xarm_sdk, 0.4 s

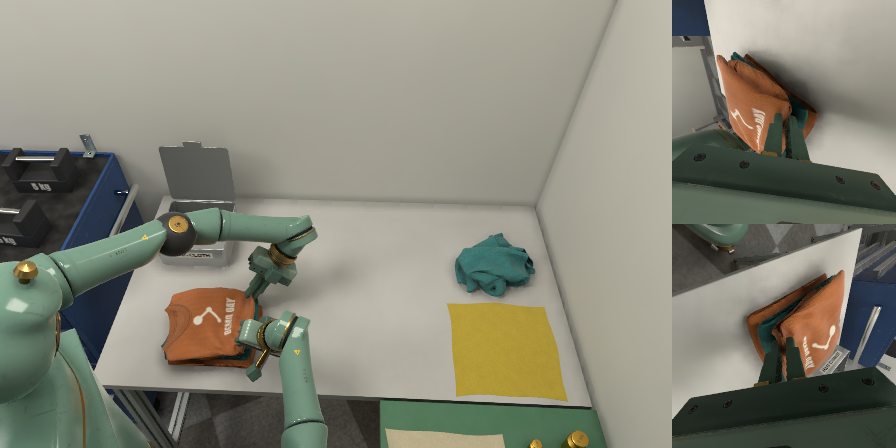R 409 147 77, -30 59 -75, -65 45 62, 7. L 488 264 69, -67 6 -74, 64 -45 -62, 7. Base. Camera 256 -476 1131, 37 57 -74, 83 -56 -1
right.set_servo_cartesian([409.1, 146.6, 76.9, 140.4, 14.5, -136.2])
right.set_gripper_position(57)
left.set_servo_cartesian([487.8, 264.2, 68.8, -139.9, 15.1, 67.7])
left.set_gripper_position(50)
base.move(0.0, 0.0, 0.0)

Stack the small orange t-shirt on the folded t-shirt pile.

right.set_servo_cartesian([409.0, 146.0, 77.2, 140.5, 14.5, -136.2])
right.set_gripper_position(135)
left.set_servo_cartesian([488.5, 263.9, 68.8, -140.0, 15.1, 67.1])
left.set_gripper_position(135)
base.move(-0.1, 0.1, 0.0)
